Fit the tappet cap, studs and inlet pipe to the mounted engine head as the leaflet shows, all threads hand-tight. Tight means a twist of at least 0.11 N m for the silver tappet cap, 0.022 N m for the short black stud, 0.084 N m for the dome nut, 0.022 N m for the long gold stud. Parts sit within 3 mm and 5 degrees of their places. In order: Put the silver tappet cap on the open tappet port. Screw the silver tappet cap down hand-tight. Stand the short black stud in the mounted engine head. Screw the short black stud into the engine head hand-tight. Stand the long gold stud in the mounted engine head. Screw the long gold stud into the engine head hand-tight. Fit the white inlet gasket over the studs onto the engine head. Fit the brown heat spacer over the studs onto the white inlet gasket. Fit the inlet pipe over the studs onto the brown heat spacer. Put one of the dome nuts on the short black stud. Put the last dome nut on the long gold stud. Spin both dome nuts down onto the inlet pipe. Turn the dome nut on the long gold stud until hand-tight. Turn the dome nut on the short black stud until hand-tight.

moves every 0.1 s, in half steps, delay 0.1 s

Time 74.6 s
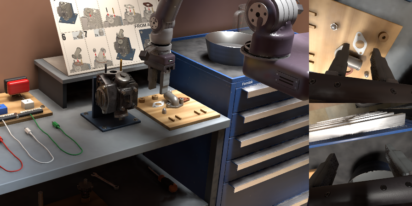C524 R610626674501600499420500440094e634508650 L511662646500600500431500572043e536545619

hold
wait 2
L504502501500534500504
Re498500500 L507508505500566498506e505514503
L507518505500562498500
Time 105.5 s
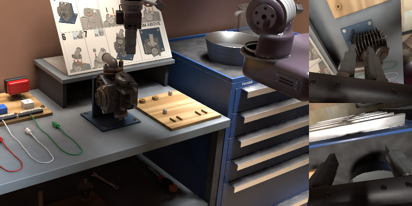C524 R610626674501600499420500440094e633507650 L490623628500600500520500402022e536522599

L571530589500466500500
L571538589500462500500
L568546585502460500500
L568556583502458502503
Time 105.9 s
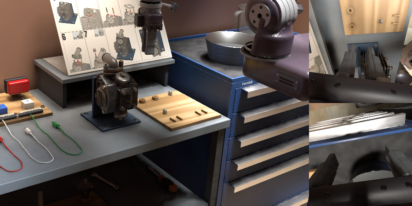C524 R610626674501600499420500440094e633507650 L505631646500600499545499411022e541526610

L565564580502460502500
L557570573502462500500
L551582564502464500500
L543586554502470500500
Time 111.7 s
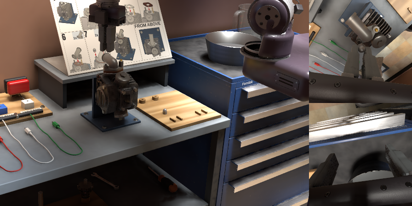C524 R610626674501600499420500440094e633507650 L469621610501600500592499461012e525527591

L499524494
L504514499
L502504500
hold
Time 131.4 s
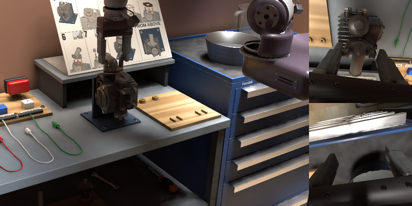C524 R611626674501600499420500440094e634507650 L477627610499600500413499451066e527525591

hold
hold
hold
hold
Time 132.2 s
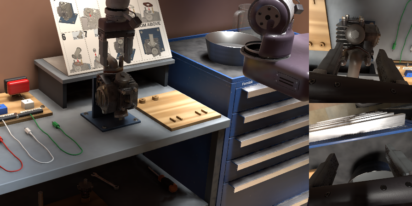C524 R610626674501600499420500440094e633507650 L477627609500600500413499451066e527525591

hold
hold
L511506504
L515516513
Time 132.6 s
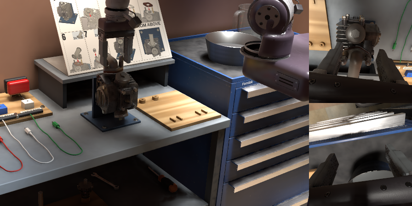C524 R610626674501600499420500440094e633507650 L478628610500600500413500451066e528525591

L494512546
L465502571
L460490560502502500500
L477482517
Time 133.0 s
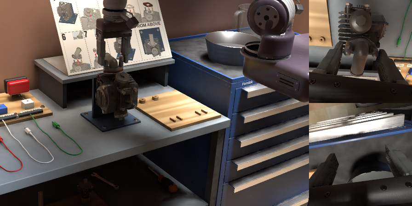C524 R610626674501600500420501440094e633507650 L473629620500600499413500451066e524530597

L512482461
L540492423
L545504437
L527512482
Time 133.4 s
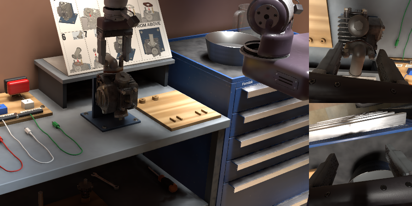C524 R610626674501600499420500440094e634507650 L478628611499600500413500451066e527525592

L491512543
L462504576
L459492562
L479482515
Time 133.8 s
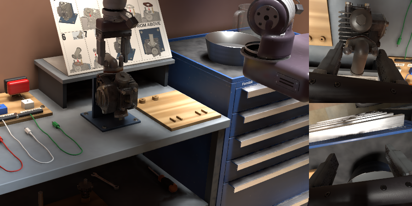C524 R609626674501600499420500440094e633507650 L473629620500600499413500451066e524530597

L513482456
L542492421
L547504436
L525512484
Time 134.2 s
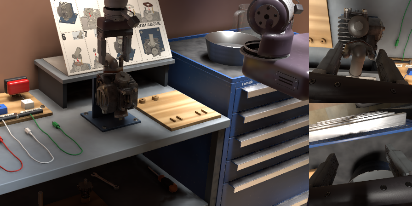C524 R611626674501600499420500440094e634507650 L478628610499600500413500451066e527525592

L491514543
L462504576
L464492557
L481482515
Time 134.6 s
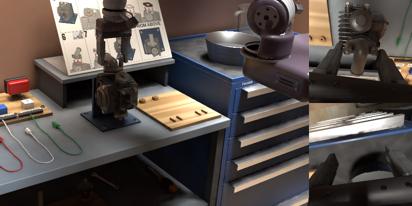C524 R609626674501600499420501440094e633507650 L473630620500600499413500451066e524530597

L503482477
L519490457
L528496453
L525498456
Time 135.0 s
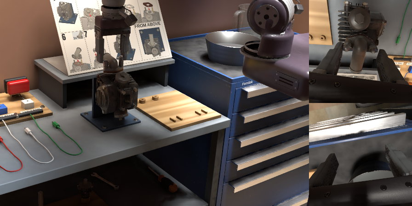C524 R610626674501600499420500440094e634507650 L476628614500600500413500451067e526527593

L525508472
L518514496
L493512541
L467502571
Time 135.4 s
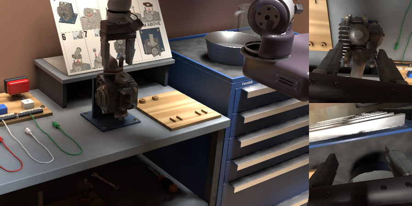C524 R610626674501600500420500440094e633507650 L477630613500600500413500451067e526527594

L467492554
L483482514
L503482479
L518490459
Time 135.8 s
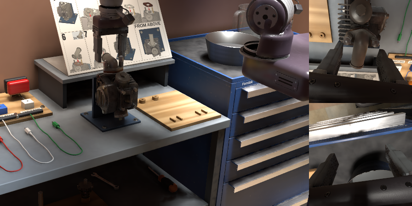C524 R610626675501600499420500440094e634507650 L473628619500600500413500451067e524529596

L526496453
L525498456
L525508472
L520514498
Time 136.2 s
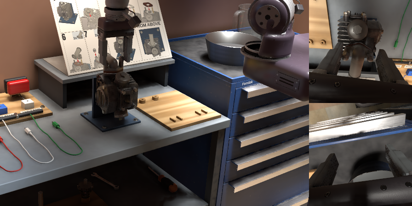C524 R610626674501600499420500440094e634507650 L478628611500600500413500451066e527525592

L493512541
L467502571
L465492555
L481482516
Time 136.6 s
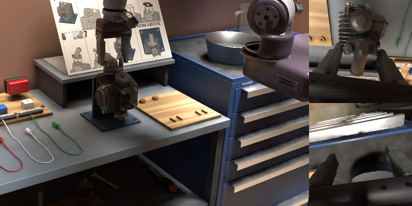C524 R610626674501600499420500440094e633507650 L473629620500600499413500451066e524530597

L503482479
L520490459
L526496453
L524496452
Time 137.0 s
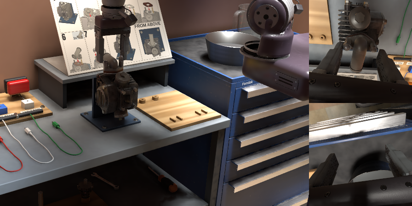C524 R610626675501600499420500440094e634507650 L476627614500600500413500451067e526526593

L515498468
hold
hold
hold
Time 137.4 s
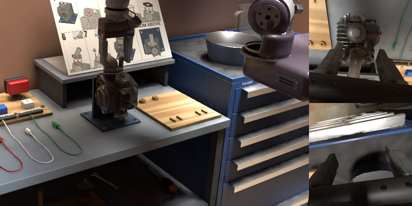C524 R610626674501600499420500440094e633507650 L477628610500600500413500451066e527525592

hold
hold
L509506504
L512514510
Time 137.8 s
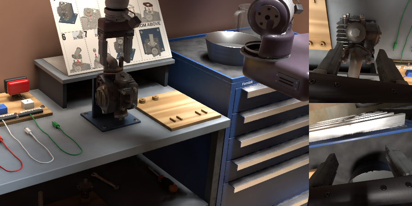C524 R610626674501600499420500440094e633507650 L477628611500600500413500451066e527525592

L503512522
L489502533
L483500543
L483498543
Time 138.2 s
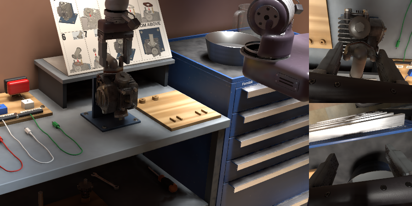C524 R610626674501600500420500440094e633507650 L476630616500600499413500451067e525528595

L486488528
L495480507
L515484468
L535494437
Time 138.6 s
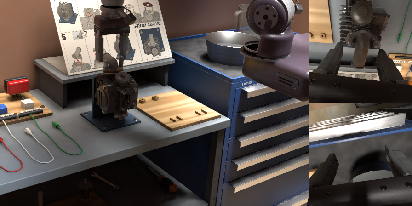C524 R610626675501600499420500440094e634507650 L475628617500600499413500451066e525528595

L534506451
L519514485
L498512517
L484504536
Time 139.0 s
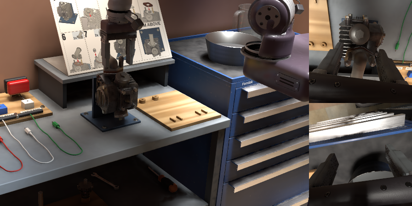C524 R610626674501600500420500440094e633507650 L478630612500600499413500451067e527526593

L478500548
L480498549
L485490532
L495480505
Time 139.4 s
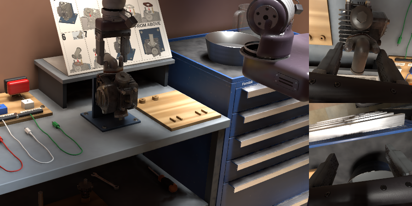C524 R610626674501600499420500440094e633507650 L474630619500600499413500451066e524530597

L515482468
L536492439
L534506451
L519514485
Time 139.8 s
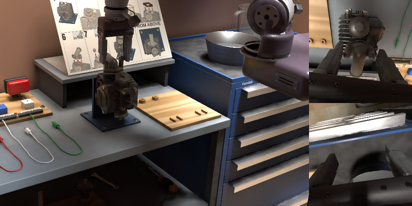C524 R610626674501600499420500440094e634507650 L478628611500600500413500451066e527525592

L498512517
L484504536
L474502549
L464500561
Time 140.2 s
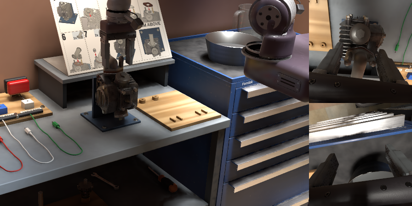C524 R611625672501600500420500440094e633507650 L478629612501600497414500448068e525528595

L503502503500502500500 B500500500
L523506476
hold
hold
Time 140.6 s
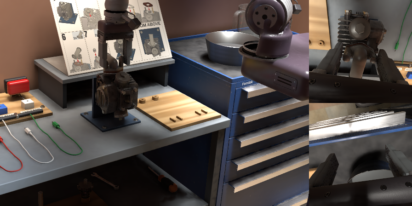C524 R609626675501600499420500440094e633507651 L477630613501600497414499449067e526527594

hold
L506494501504502499500
L499492504506504501500
L497480505504504501500
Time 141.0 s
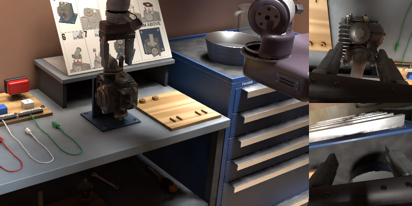C524 R610626674501600499420500440094e633507650 L478630612501600500413501450067e526527593

L500464502502498500496
L502448502500474500500
L506440501500446502490
L507448505500418502500
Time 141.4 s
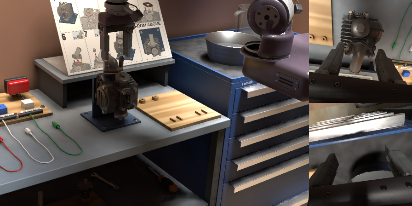C524 R610626674501600499420500440094e633507650 L478621613500600500424501435053e530522592

L508458508500400500491
L511468512500394498500
L516476515500392500491
L518490518500390500500
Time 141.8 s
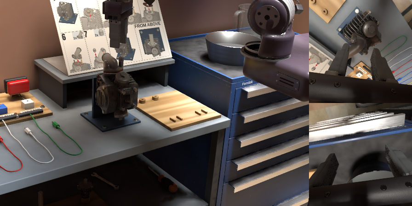C524 R610626674501600499420500440094e633507650 L480614615500600501487501401035e533518592

L521502520500390500491
L518516516500392500500
L513526511500394500493
L510540506500404500500
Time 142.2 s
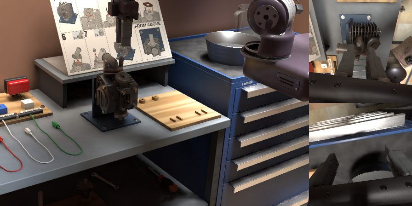C524 R610626674501600499420500440094e633507650 L483617619500600501561501421019e534519594

L505546505500422502500
L504542501500454502500
L504530499500484500500
L504516499
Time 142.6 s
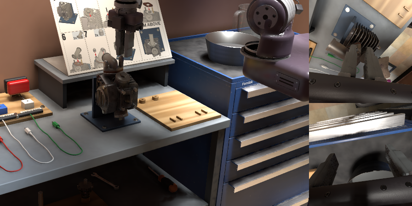C524 R610626674501600499420500440094e633507650 L483625619499600501586501449019e531523595

L503510497500500500481
hold
hold
hold
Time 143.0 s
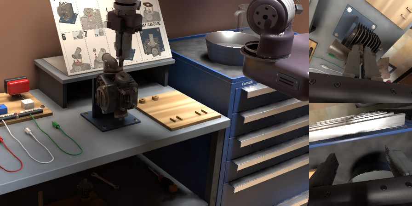C524 R610626674501600499420500440094e633507650 L482625620498600501586502449011e531523596

L511508493500506498500
L513508493499530496500
L514508491499558496500
L514508491497574497500
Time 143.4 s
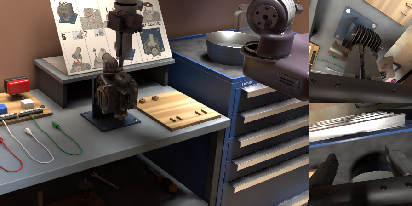C524 R610626674501600499420500440094e633507650 L483625620498600502574503433011e531523595

L516508488497578497500
L514508489497578497500
L513508487499578494500
L511508487499578494500
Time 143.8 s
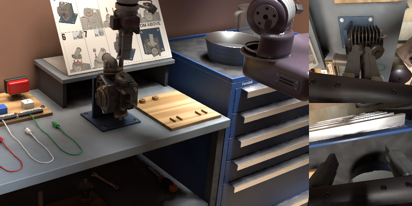C524 R610626674501600499420500440094e633507650 L484625619498600502529502404010e532522595

L509508486497578497500
L507508486498578498500
L505508487497574497500
L506508489497548497500
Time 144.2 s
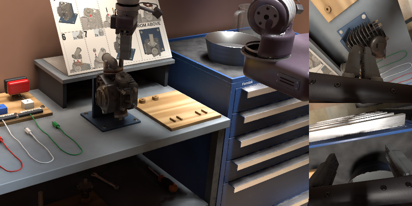C524 R610626674501600499420500440094e633507650 L484625617499600502476501403010e532522594

hold
hold
hold
L505508495500502498510
L505508495500502498509
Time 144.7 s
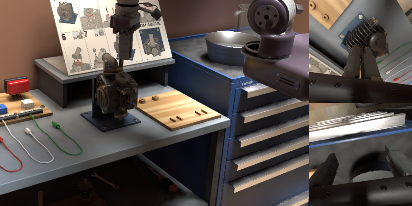C524 R610626674501600499420500440094e633507650 L484625617499600501468501405010e532522594

hold
hold
L502496500498480500500
L503496503498442500500
